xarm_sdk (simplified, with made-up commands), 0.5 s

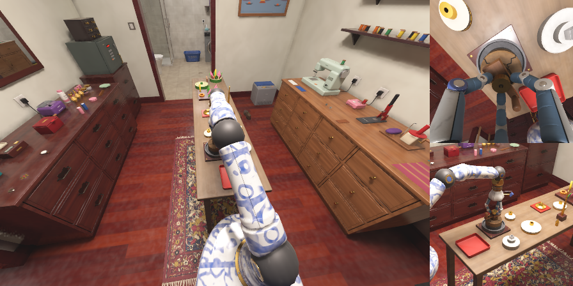R 624 129 937, -1 1 -100, -82 -57 0, 37, tips 0 -26 147, 23 14 147, -23 13 146. Base. Head -1 46. Camera -11 150 1508, 71 -1 -70, -2 -100 0
arm.set_servo_cartesian([624.2, 128.7, 937.1, 179.8, 0.5, -54.9])
arm.set_gripper_position(224)
arm.move_thumb(0.0, -26.4, 147.1)
arm.move_index(23.3, 13.5, 146.5)
arm.move_middle(-23.4, 13.1, 146.4)
base.move(0.0, 0.0, 0.0)
head.move(-1.1, 46.0)

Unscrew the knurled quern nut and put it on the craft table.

arm.set_servo_cartesian([624.1, 129.1, 936.8, 180.0, 0.6, -40.8])
arm.set_gripper_position(152)
arm.move_thumb(0.0, -18.5, 146.5)
arm.move_index(18.0, 9.8, 146.5)
arm.move_middle(-18.1, 10.4, 146.4)
base.move(-0.1, 0.0, 0.0)
